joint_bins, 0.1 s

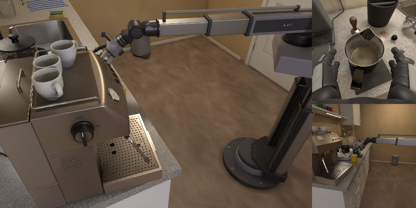R joints -29 178 209 -1 -38 91, 982 508 110, 70 37 -61, 47 -88 0, 126, tips 19 -74 146, 18 74 146, -18 74 146, -18 -74 146. Torso joints 841. Camera 397 1386 708, 23 -73 -65, -95 -32 2

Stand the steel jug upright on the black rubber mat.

128 120 120 128 135 128 255 128 128 128 128 128 128 128 128 128 128 128 128 128
